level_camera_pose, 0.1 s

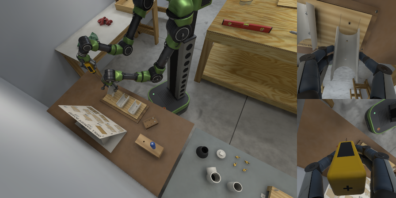R -566 814 806, 1 100 1, 99 -1 11, 35, tips 0 -26 144, 12 26 146, -12 27 146. L -419 952 690, -2 100 7, -89 -5 45, 54, tips 0 36 145, 12 -36 147, -12 -35 147. Base. Camera 1907, -10 86 51, 99 11 0
R359703451501600501599499511035t500500500i500500500m500500500 L395738422498600507411495545054t500500500i500500500m500500500 B500500500

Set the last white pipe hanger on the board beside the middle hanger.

R359703451501600501599499511020t500532487i500471489m500472490 L396741424484596479413497550039t500488498i500511499m500509499
